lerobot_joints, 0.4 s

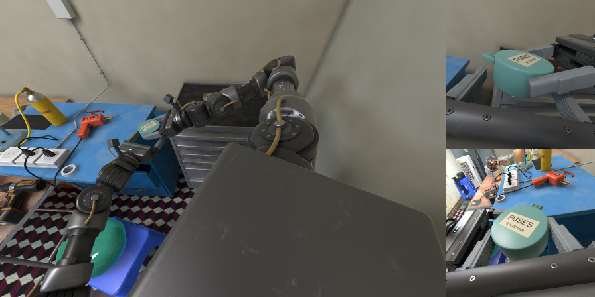R joints 71 81 -96 128 3 -23 -102, 541 -341 124, 85 40 -35, 44 -90 2, 81. L joints 47 -14 -58 63 -21 1 -146, 544 -328 101, 22 -98 -2, -98 -22 0, 104. Torso joints 682. Camera 86 -69 534, 29 -57 -76, -89 -46 0
{"right_j1.pos": 71.2, "right_j2.pos": 81.3, "right_j3.pos": -96.3, "right_j4.pos": 128.3, "right_j5.pos": 3.0, "right_j6.pos": -23.1, "right_j7.pos": -102.1, "right_grip.pos": 73, "left_j1.pos": 47.1, "left_j2.pos": -14.3, "left_j3.pos": -57.9, "left_j4.pos": 62.9, "left_j5.pos": -21.3, "left_j6.pos": 0.9, "left_j7.pos": -146.2, "left_grip.pos": 95, "t1.pos": 681.8}

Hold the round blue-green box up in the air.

{"right_j1.pos": 70.7, "right_j2.pos": 81.3, "right_j3.pos": -96.5, "right_j4.pos": 128.3, "right_j5.pos": 4.4, "right_j6.pos": -23.0, "right_j7.pos": -102.8, "right_grip.pos": 68, "left_j1.pos": 49.2, "left_j2.pos": -15.5, "left_j3.pos": -61.0, "left_j4.pos": 59.7, "left_j5.pos": -18.6, "left_j6.pos": 2.9, "left_j7.pos": -143.9, "left_grip.pos": 69, "t1.pos": 681.7}
